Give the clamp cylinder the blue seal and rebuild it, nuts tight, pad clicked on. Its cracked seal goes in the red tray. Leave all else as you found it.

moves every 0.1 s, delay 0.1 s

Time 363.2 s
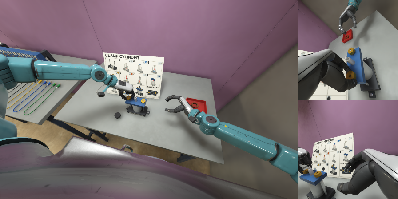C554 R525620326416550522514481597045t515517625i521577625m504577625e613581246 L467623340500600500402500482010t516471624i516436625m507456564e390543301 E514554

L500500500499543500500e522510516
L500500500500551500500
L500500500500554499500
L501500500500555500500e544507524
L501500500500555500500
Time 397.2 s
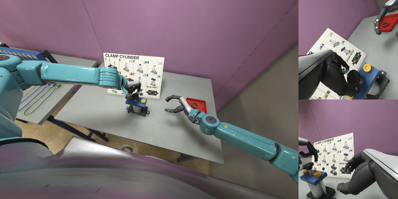C554 R525620326416550522514481597045t515517625i521577625m504577625e613581246 L478612338500600500448500414035t516487625i515418625m507457574e395547305 E514554

L500504500
L500502500
hold
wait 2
Lt500495500i501506500
Lt500489500i501511500
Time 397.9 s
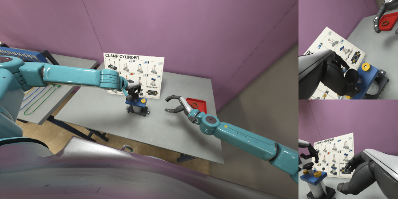C554 R525620326416550522514481597045t515517625i521577625m504577625e613581246 L478614338500600500448500414035t516487625i515418625m507457574e395549305 E514554

Lt499489500i500512500
Lt500497499i500503499
Lt501493498i501507498m500500498
Lt501485497i502514497m500500497
Lt501482496i502517496m500500497
Lm500500497
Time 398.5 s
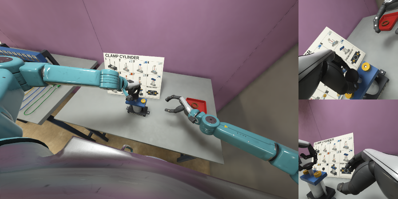C554 R525620326416550522514481597045t515517625i521577625m504577625e613581246 L478614338500600500448500414022t516479624i516428625m507457573e395549305 E514554

L500498500t501481496i502518496m500500497
L500494500t501482496m500500497
L500492500m500500497
hold
Lm500500497
